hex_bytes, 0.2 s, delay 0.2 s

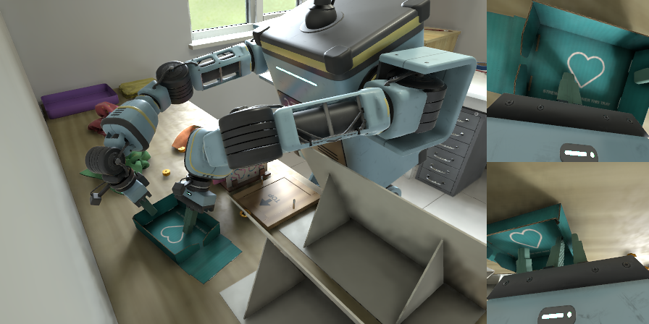R -291 596 698, 30 93 20, -69 7 72, 16. L -175 618 637, -27 90 -34, -74 2 67, 0. Base. Camera 1434, -2 54 84, 100 4 0

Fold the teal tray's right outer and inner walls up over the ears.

8097FD8187DC7D87E8DA8800800800800800800FFF800800800
